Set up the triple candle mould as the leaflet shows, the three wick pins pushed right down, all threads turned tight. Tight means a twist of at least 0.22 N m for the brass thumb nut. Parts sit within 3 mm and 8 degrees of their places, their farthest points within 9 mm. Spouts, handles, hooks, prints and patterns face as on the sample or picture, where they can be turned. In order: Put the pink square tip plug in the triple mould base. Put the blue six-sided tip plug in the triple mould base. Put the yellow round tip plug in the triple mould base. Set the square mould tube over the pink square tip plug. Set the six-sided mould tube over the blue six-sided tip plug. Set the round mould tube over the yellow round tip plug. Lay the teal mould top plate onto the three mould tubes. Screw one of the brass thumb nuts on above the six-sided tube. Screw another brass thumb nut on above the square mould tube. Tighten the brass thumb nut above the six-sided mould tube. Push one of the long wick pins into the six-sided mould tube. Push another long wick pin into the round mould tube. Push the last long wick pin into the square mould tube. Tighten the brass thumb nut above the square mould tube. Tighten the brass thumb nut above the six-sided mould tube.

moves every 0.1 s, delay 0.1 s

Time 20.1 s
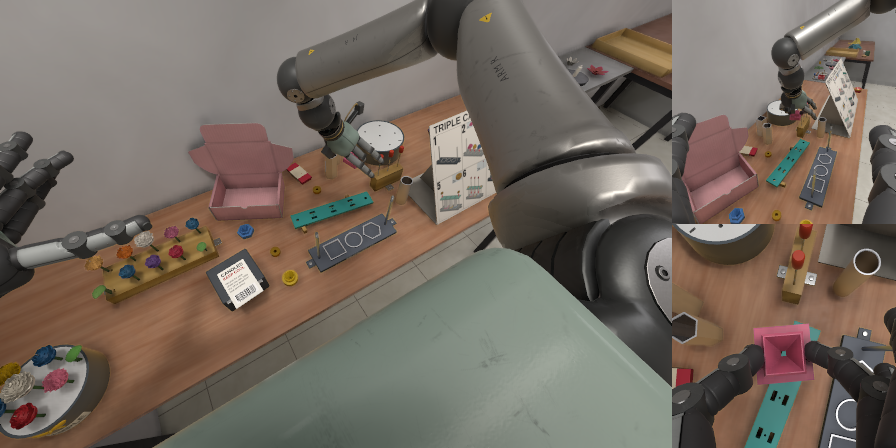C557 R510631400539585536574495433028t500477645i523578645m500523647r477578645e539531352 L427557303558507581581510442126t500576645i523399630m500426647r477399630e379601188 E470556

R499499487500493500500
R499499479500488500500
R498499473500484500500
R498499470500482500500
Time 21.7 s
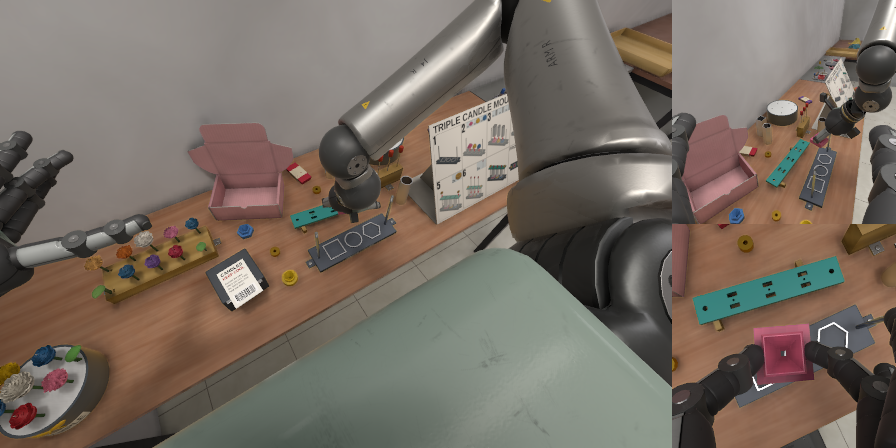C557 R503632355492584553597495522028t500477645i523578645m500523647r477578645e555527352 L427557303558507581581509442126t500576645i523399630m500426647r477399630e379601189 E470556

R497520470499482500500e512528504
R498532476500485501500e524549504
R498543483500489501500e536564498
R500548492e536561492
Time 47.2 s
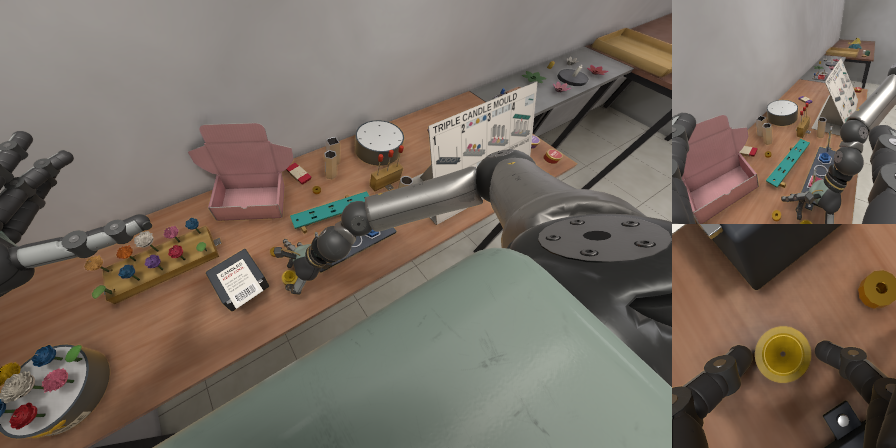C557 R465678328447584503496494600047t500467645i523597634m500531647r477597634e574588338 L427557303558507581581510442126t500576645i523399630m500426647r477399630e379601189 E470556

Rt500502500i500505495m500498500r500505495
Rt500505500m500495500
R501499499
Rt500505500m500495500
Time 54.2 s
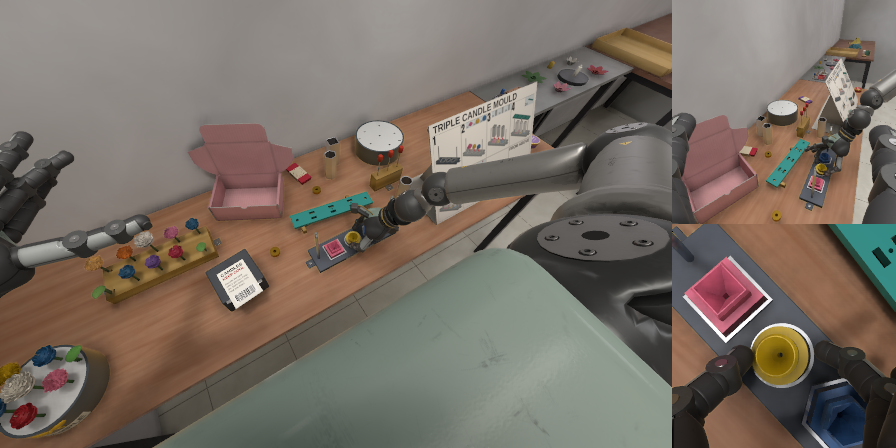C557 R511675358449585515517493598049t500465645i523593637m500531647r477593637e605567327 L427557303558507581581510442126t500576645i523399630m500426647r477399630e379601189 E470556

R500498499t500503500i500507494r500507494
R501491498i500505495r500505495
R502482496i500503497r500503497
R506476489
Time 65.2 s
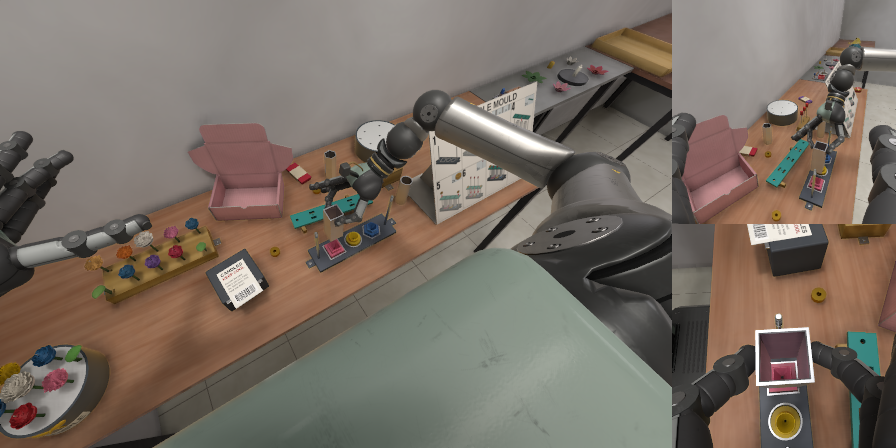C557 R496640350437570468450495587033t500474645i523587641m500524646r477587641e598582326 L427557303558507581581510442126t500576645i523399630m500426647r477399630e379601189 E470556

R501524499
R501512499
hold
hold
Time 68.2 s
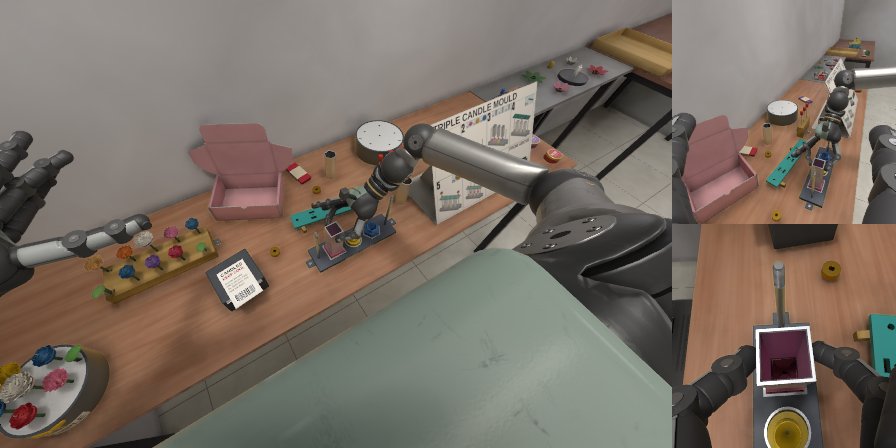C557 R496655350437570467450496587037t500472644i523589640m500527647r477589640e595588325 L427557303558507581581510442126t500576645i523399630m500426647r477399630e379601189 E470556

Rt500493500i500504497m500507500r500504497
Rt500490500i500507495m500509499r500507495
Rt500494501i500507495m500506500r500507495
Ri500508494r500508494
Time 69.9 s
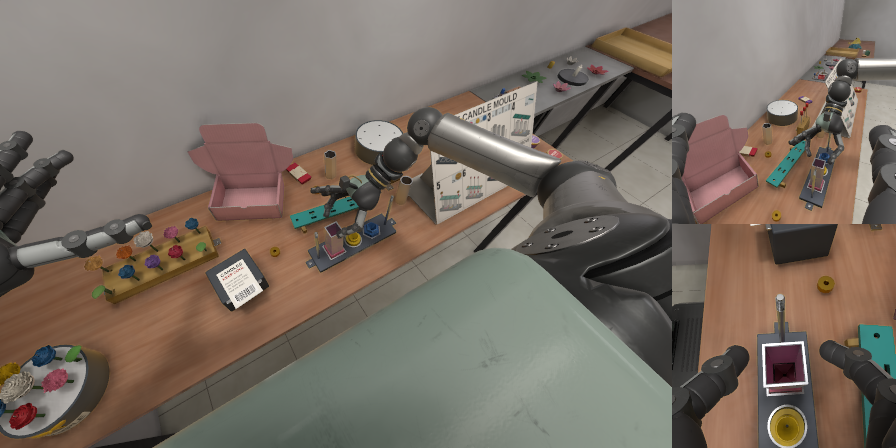C557 R496645350437570467450496587053t500464645i523602629m500535647r477602629e597584326 L427557303558507581581510442126t500576645i523399630m500426647r477399630e379601189 E470556

R501484499
R500481499
R500483499502497501500
R500489499514484507500
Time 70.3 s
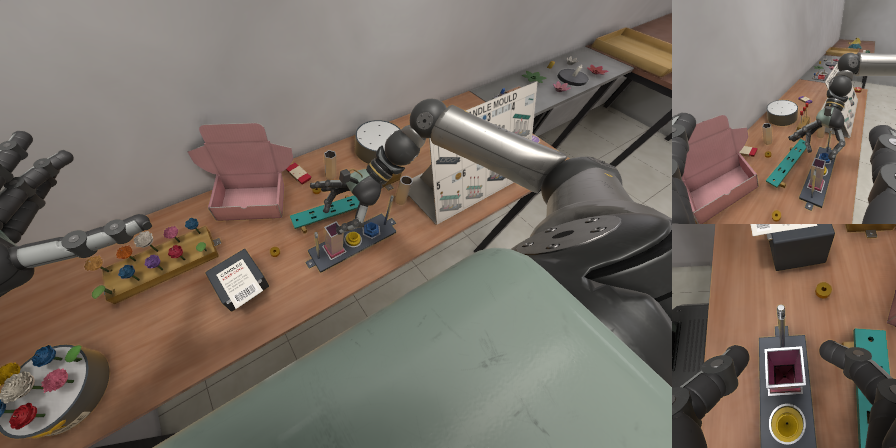C557 R496638350437570467449494586053t500464645i523602629m500535647r477602629e598581327 L427557303558507581581510442126t500576645i523399630m500426647r477399630e379601189 E470556

R500496499528470514500
R500499499534462518500
R501500499535461518500
R501500499535462518500
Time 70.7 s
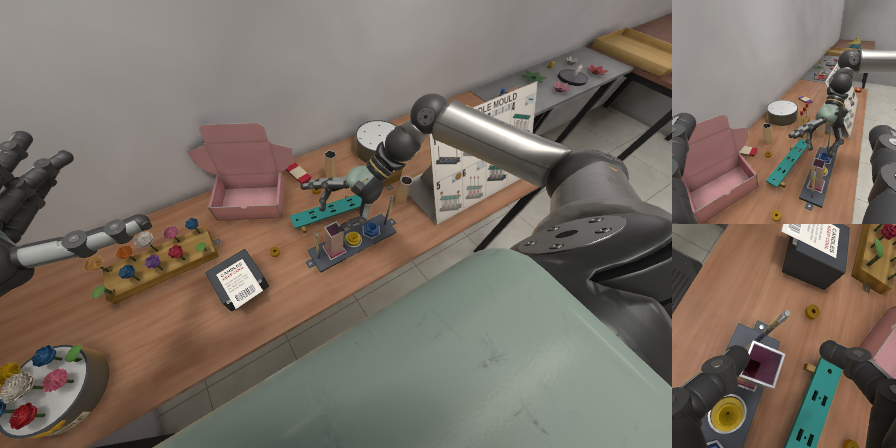C557 R496637350437570467423449538053t500464645i523603629m500535647r477603629e599579328 L427557303558507581581510442126t500576645i523399630m500426647r477399630e379601189 E470556

R500499498535461518500
R500499498536460518500
R500499499536462518500
R501499499536462518500
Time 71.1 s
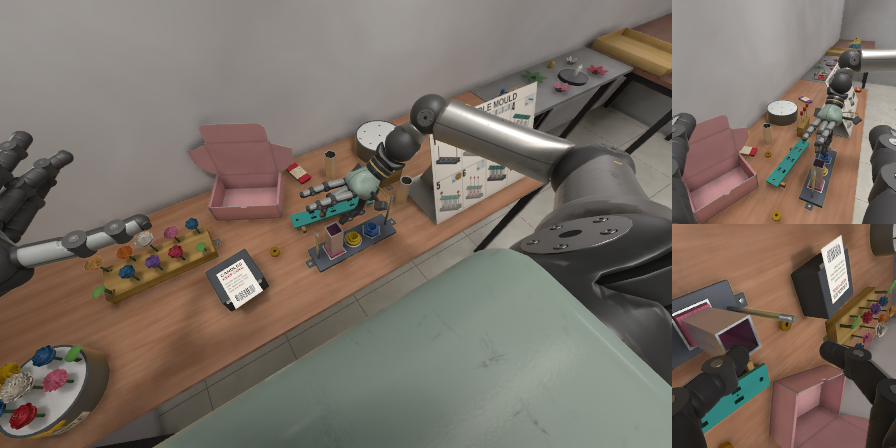C557 R496637350437570467441429462053t500464645i523603629m500535647r477603629e600576328 L427557303558507581581510442126t500576645i523399630m500426647r477399630e379601189 E470556

R501499499535461518500
R500500499536460518500
R500500500535461518500
R500499499536461518500
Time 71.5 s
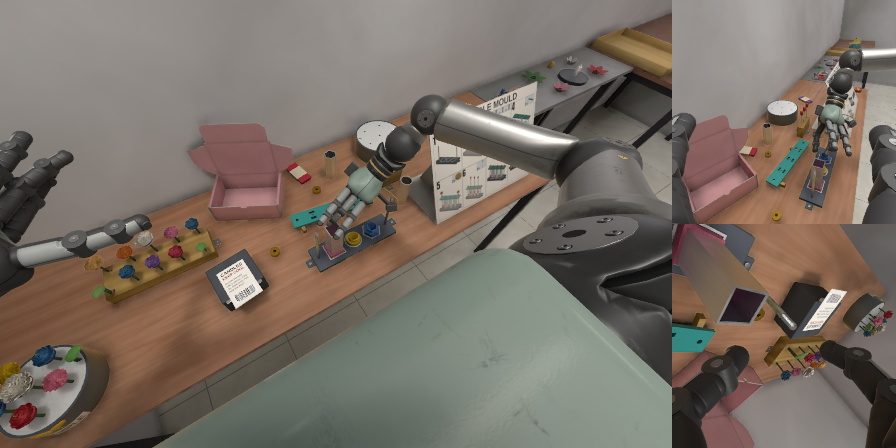C557 R496637350437570467497455411053t500464645i523603629m500535647r477603629e600574329 L427557303558507581581510442126t500576645i523399630m500426647r477399630e379601189 E470556

R500499499536461518500
R501499499536461518500
R501499499533464517500
R500499499521477510500
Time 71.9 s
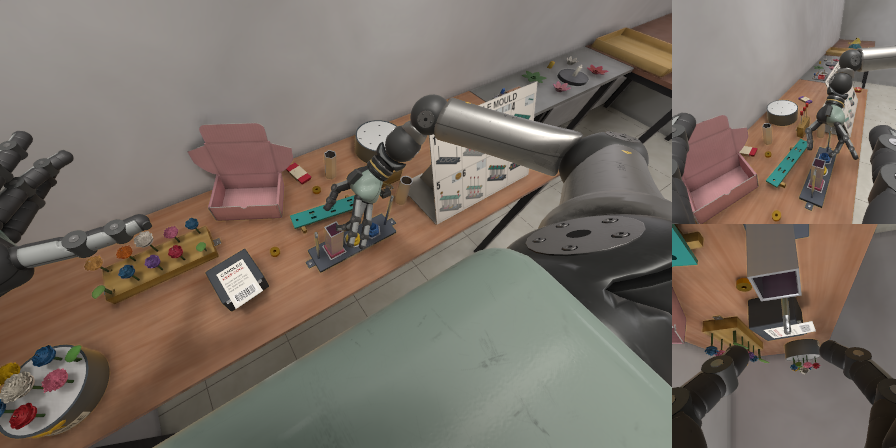C557 R496637350437570467554509416053t500464645i523603629m500535647r477603629e601572329 L427557303558507581581510442126t500576645i523399630m500426647r477399630e379601189 E470556

hold
R500500499501499501500
hold
hold
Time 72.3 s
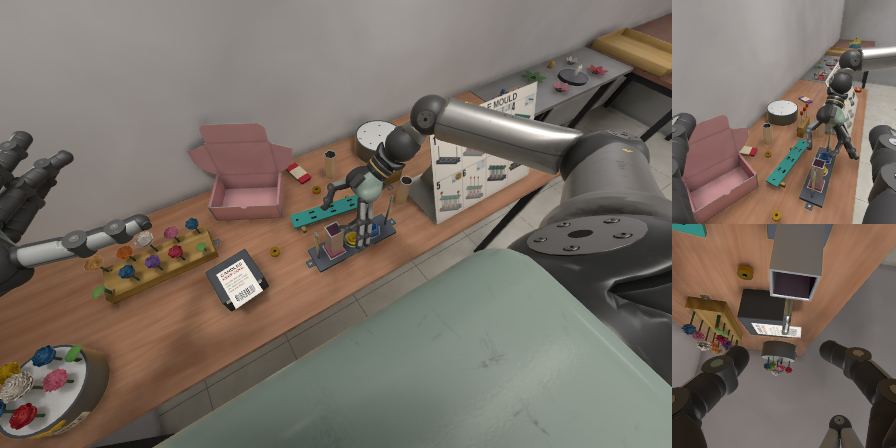C557 R496637350437570467560517421053t500464645i523603629m500535647r477603629e601572329 L427557303558507581581510442126t500576645i523399630m500426647r477399630e379601189 E470556

R500499505503498498500
R499500513507495496500
R498501517509494495500
R498502519510494495500
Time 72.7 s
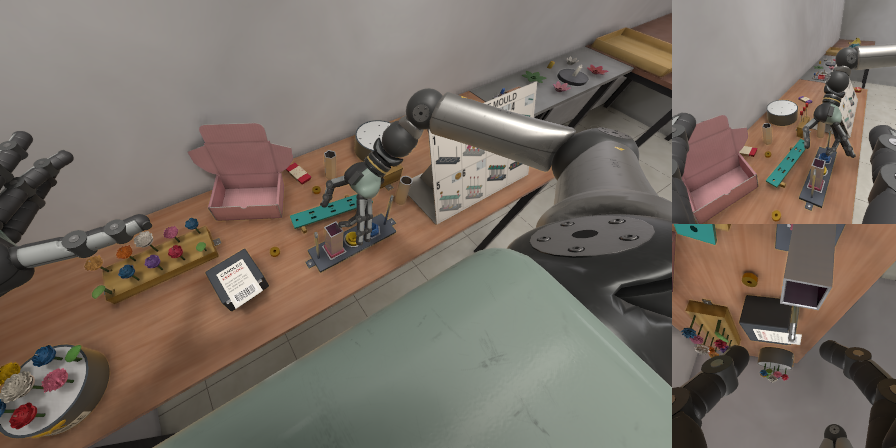C557 R496638355442575470565520427053t500464645i523603629m500535647r477603629e596572333 L427557303558507581581510442126t500576645i523399630m500426647r477399630e379601189 E470556

R498502522511493494500
R498502526513492493500e479492517
R498502528515491493500e479487518
R498502528515491492500e479488516
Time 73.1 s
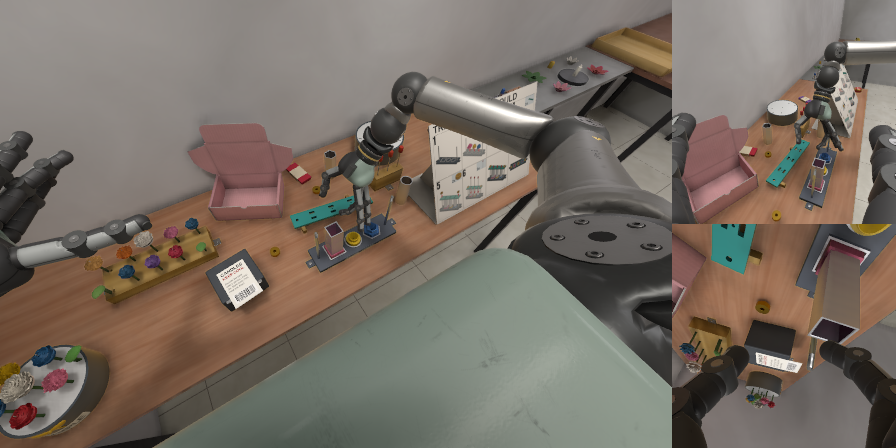C557 R495639367452585478575527440053t500464645i523603629m500535647r477603629e589570339 L427557303558507581581510442126t500576645i523399630m500426647r477399630e379601188 E470556

R498502527514491492500e479488515
R498502527514491493500e480487514
R498502527515491493500e481489512
R499503527515492492500e481493510
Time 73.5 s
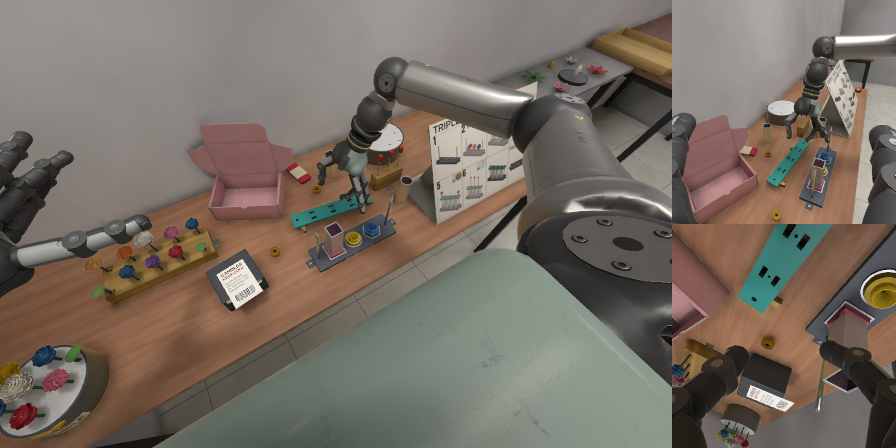C557 R495641379464593491585529457053t500464645i523603629m500535647r477603629e581565344 L427557303558507581581510442126t500576645i523399630m500426647r477399630e379601188 E470556

R499503527514492492500e481495509
R499503527514491493500
R498503527515491493500
R498503527515491493500
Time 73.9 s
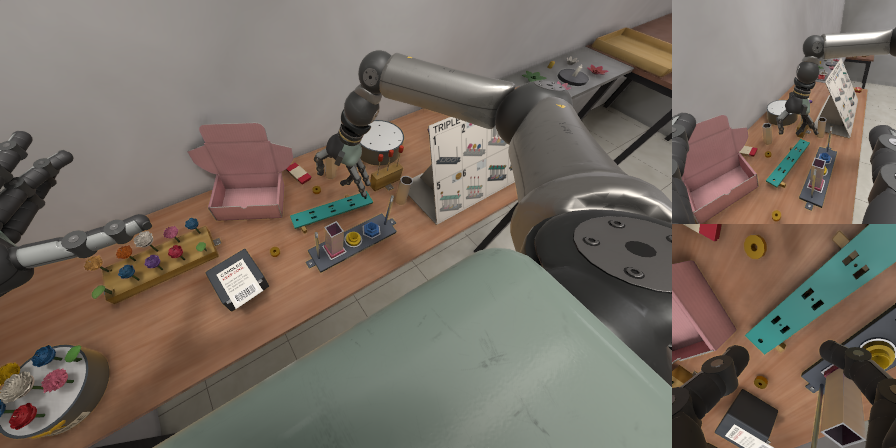C557 R494643392475597507593526475053t500464645i523603629m500535647r477603629e574563348 L427557303558507581581509442126t500576645i523399630m500426647r477399630e379601188 E470556

R498503527514491493500
R498503526514491492500
R499503527515492492500
R499503527515492493500
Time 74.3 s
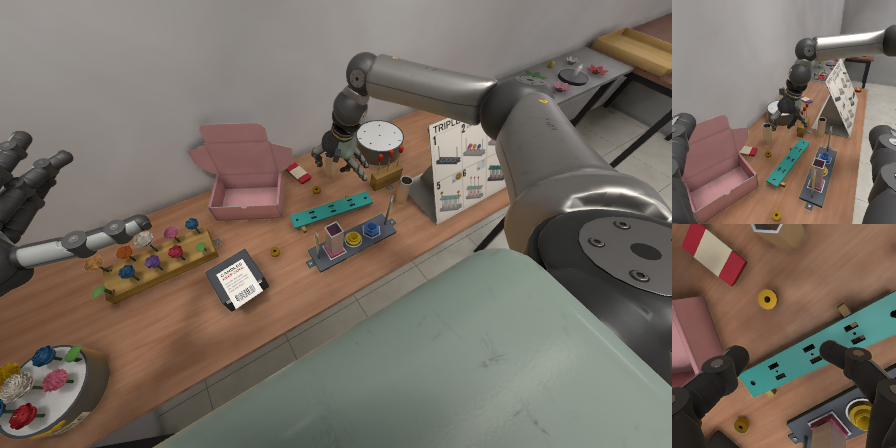C557 R494644405484595525598519493053t500464645i523603629m500535647r477603629e568562350 L427557303558507581581510442126t500576645i523399630m500426647r477399630e379601188 E470556

R499504526514491493500
R499504527515491493500
R499503528515491493500
R499503526514491493500
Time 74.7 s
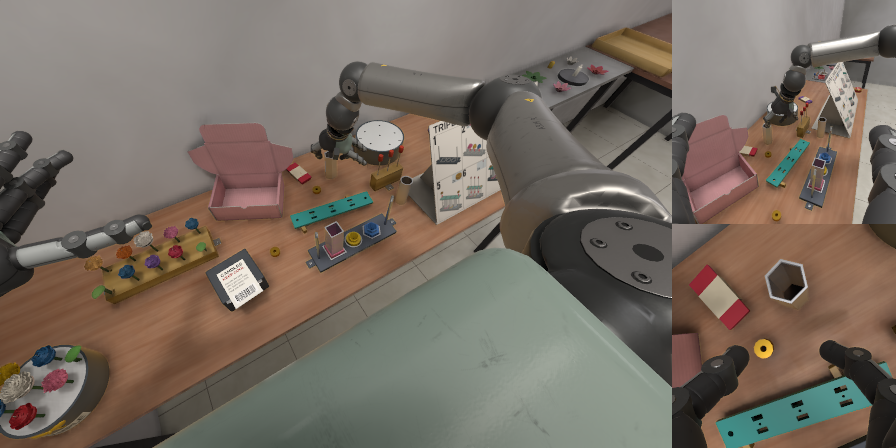C557 R493646417489590542599508509053t500464645i523603629m500535647r477603629e564563350 L427557303558507581581510442126t500576645i523399630m500426647r477399630e379601188 E470556

R499503523512492494500
R500502518510494495500
R500501516509495496500
R500501514508495497500
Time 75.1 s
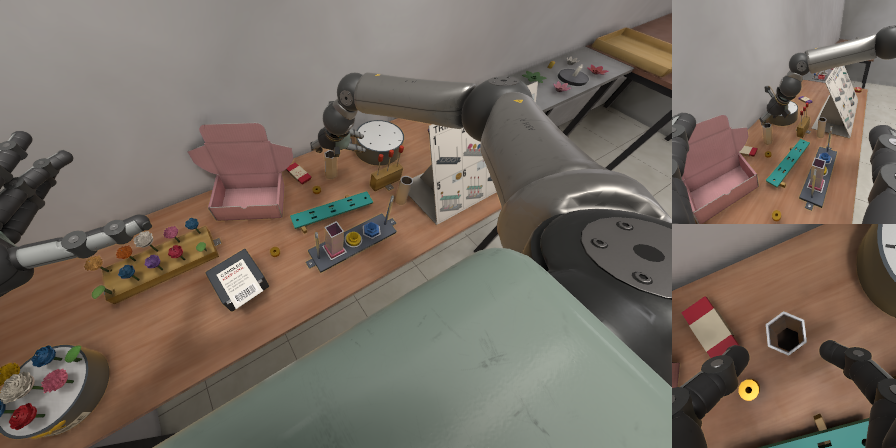C557 R493648427491583555598497520053t500464645i523603629m500535647r477603629e562563351 L427557303558507581581510442126t500576645i523399630m500426647r477399630e379601188 E470556

R500501508505497498500
hold
R500499499501500500500
R501499499
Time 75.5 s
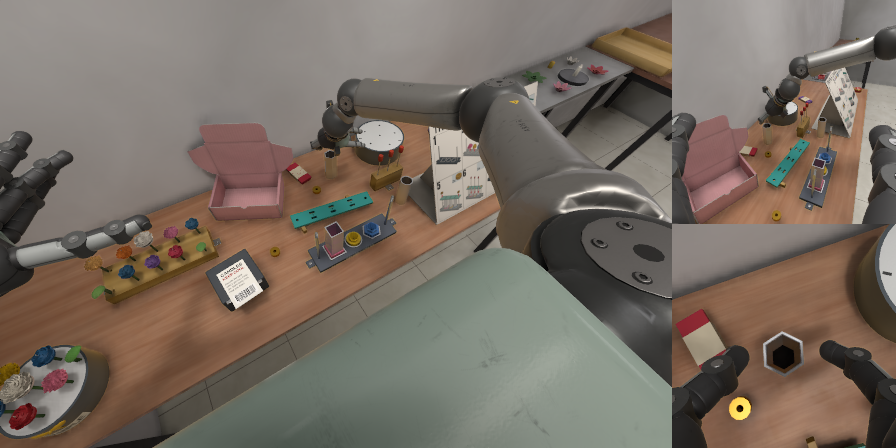C557 R493648429491581558597495523053t500464645i523603629m500535647r477603629e561564351 L427557303558507581581510442126t500576645i523399630m500426647r477399630e379601188 E470556

hold
hold
hold
R500507500
R500515501
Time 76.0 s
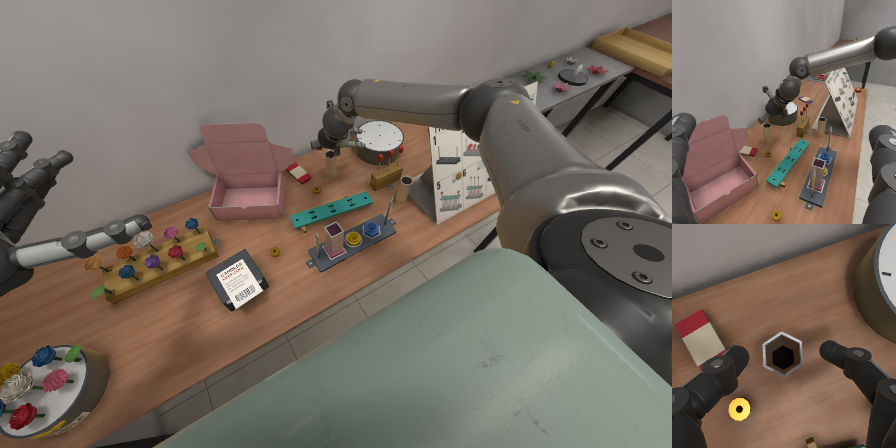C557 R493649429491581558597495522053t500464645i523603629m500535647r477603629e561564351 L427557303558507581581510442126t500576645i523399630m500426647r477399630e379601188 E470556

R500520500
R500520500
R500518500
R501515500
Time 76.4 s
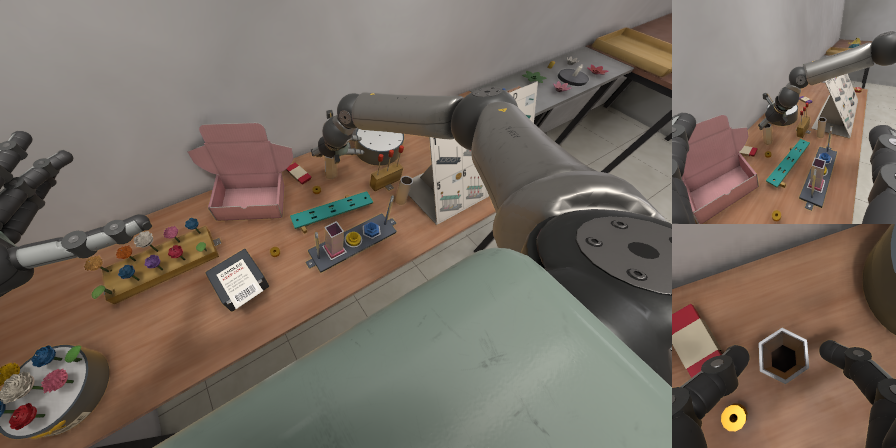C557 R492658430491581558597495522053t500464645i523603629m500535647r477603629e558568350 L427557303558507581581510442126t500576645i523399630m500426647r477399630e379601188 E470556

R501509499
hold
hold
Rt500502500m500498500
Rt500505500m500495500
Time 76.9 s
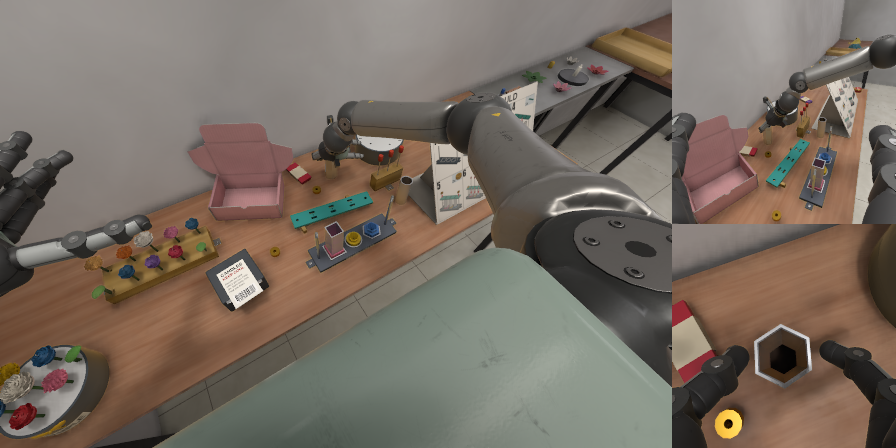C557 R493661430491581558597495522052t500464645i523603629m500534647r477603629e558569350 L427557303558507581581510442126t500576645i523399630m500426647r477399630e379601188 E470556

Rt500505500
Rt500505500m500495500
Rt500505500m500495500
Rt500506500m500495500
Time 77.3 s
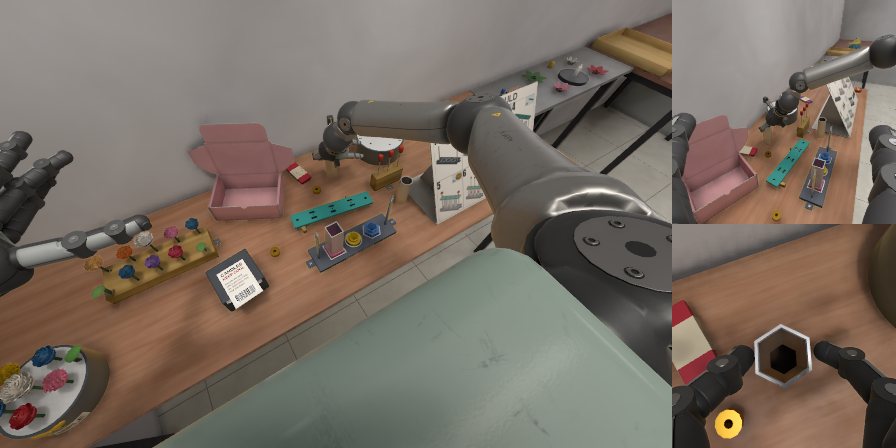C557 R493661430491581558597495522042t500469645i523603629m500529647r477603629e558569350 L427557303558507581581510442126t500576645i523399630m500426647r477399630e379601188 E470556

Rt500506500m500495500
Rt500506500m500495500
Rt500503499m500495499
Rt500509497i500496504m500486496r500496504
Rt500514495i500494505m500477492r500494505
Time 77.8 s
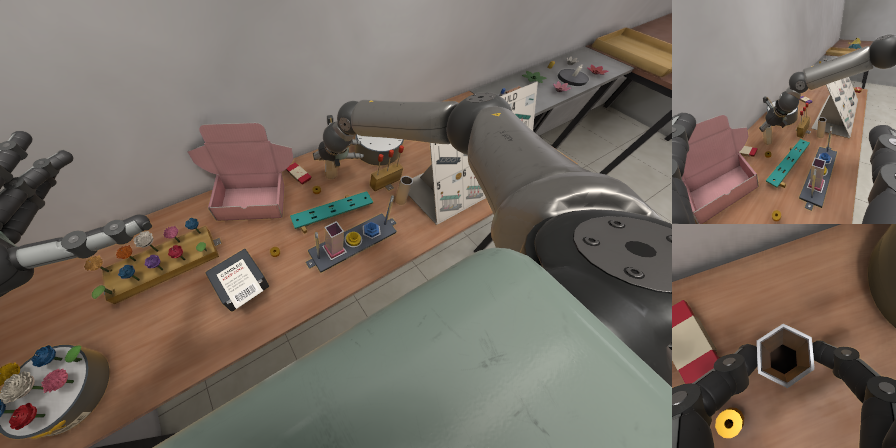C557 R493661430491581558597495522035t500473645i523602629m500526647r477602629e558569350 L427557303558507581581510442126t500576645i523399630m500426647r477399630e379601188 E470556

Rt500516494i500494505m500475490r500494505
Rt500517494i500494505m500474490r500494505
Ri500494505r500494505
Rt500516495i500493505r500493505
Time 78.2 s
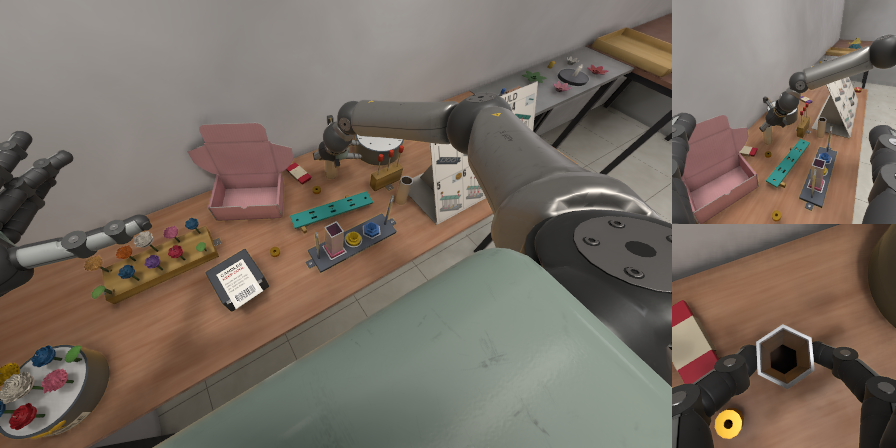C557 R493661430491581558597495522033t500474645i523596635m500525646r477596635e558569350 L427557303558507581581510442126t500576645i523399630m500426647r477399630e379601188 E470556

Ri500494504r500494504
hold
R500497499i500495503r500495503
R500488499
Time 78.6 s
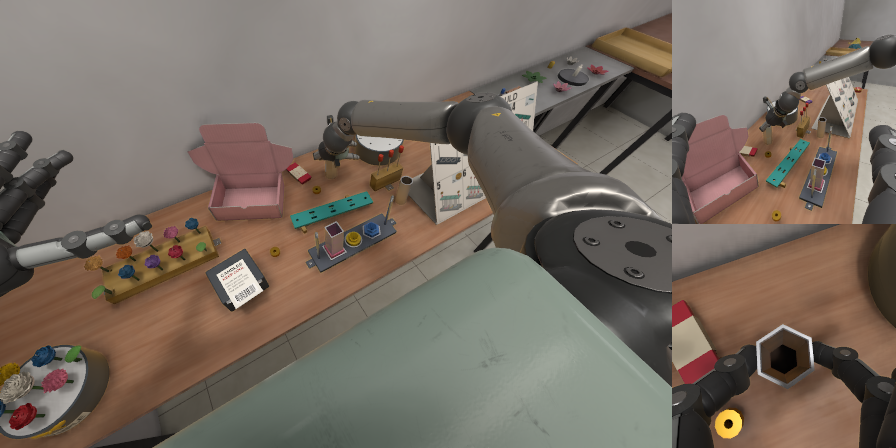C557 R493661430491581558597495522033t500474645i523589640m500525646r477589640e558569350 L427557303558507581581510442126t500576645i523399630m500426647r477399630e379601188 E470556

R501477499i500495503r500495503
R502463498
R502453496
R506451487500501500500i500498501r500498501
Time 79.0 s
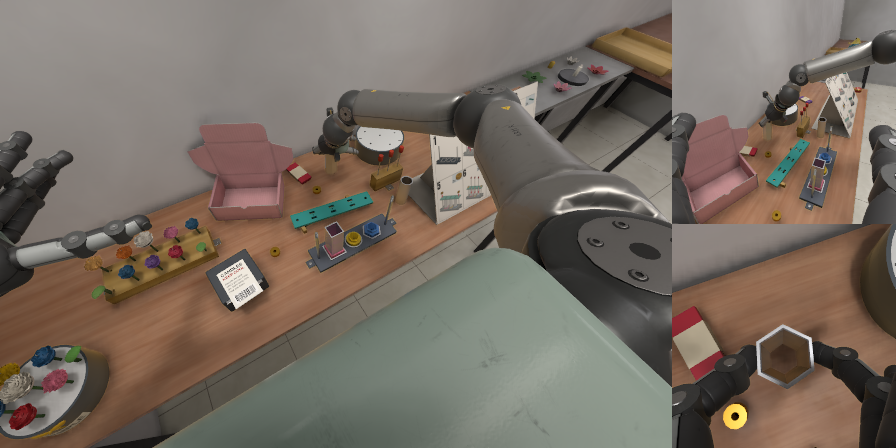C557 R493649429491581558597495523033t500474645i523584642m500525646r477584642e562563351 L427557303558507581581510442126t500576645i523399630m500426647r477399630e379601188 E470556

R513455476500503500500
R519468464500504500500
R523481455499505500500i500498501r500498501
R525491450499505499500
